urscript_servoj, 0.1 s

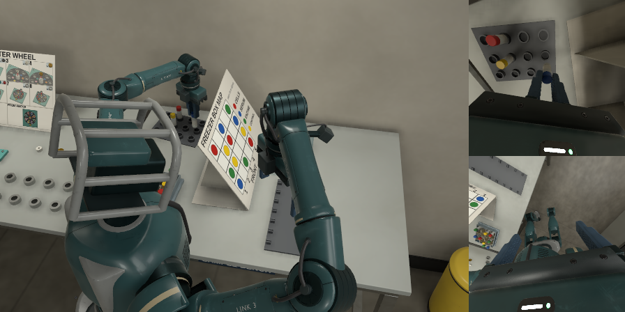R joints 135 33 -83 94 -46 115 -106, 328 -128 447, 0 0 -100, 0 -100 0, 110. L joints 107 74 -114 61 -82 85 8, 438 613 114, 0 0 -100, 38 -93 0, 19. Torso joints 405. Base. Camera -34 -644 1122, 33 66 -68, 88 -47 -2
servoj([2.3520, 0.5688, -1.4412, 1.6350, -0.8107, 2.0141, -1.8499]) # right
rq_move(0) # right
servoj([1.8647, 1.2889, -1.9887, 1.0713, -1.4393, 1.4888, 0.1465]) # left
rq_move(212) # left
set_torso([0.405])
set_base([0.000, 0.000, 0.0000])

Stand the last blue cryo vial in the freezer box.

servoj([1.9409, 1.4279, -1.9647, 1.3523, -1.5115, 1.5597, 0.2492]) # left
rq_move(226) # left
